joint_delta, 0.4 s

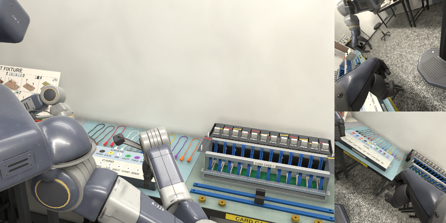R joints 56 66 -84 119 59 -70 34, 427 -95 163, -8 16 -98, 88 47 0, 3, tips 16 31 122, 17 54 122, 6 44 73, -10 40 65, -21 39 59. L joints 68 57 -76 116 92 -90 -45, 341 153 159, 0 0 -100, 0 100 0, 9, tips 18 -30 106, 18 -63 108, 6 -43 75, -10 -40 66, -21 -39 60. Torso joints 560. Base. Camera -231 -744 787, 69 61 -39, 66 -75 1

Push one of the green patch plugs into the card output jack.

R501499500499501501498509t499496503i498512504m500500502r500500501l500500501 L500500500500500500500492t500491496i501510495m500500498r500500498l500500499 B500500500
